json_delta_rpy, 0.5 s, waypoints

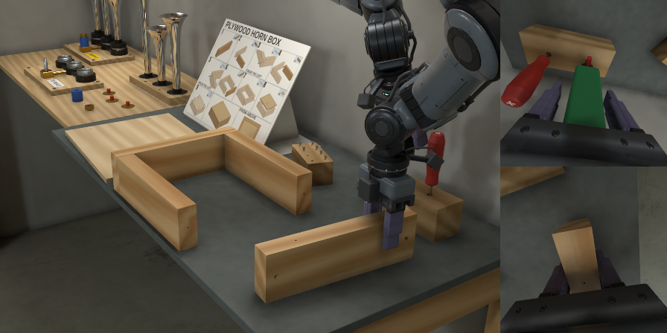R 231 -230 53, 0 1 -100, -25 -97 -1, 42. L 420 -131 165, 33 -5 -94, 16 99 0, 72. Base. Camera -596 -820 612, 61 69 -40, 75 -66 0

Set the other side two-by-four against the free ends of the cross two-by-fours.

{"right": {"rotation": {"roll": -0.1, "pitch": 0.0, "yaw": 0.0}, "grip": 0.34}, "left": {"position": {"x": 0.1, "y": 5.1, "z": 78.9}, "rotation": {"roll": -0.1, "pitch": 0.7, "yaw": 0.0}}}
